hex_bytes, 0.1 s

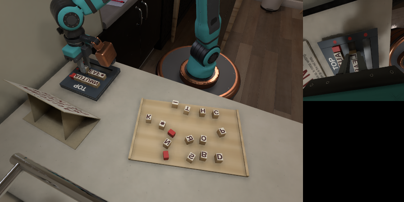R -258 534 583, 0 100 0, 42 0 91, 21. Camera 1363, 1 79 61, 100 -2 0

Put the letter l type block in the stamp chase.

7F87FF821800800800FFF
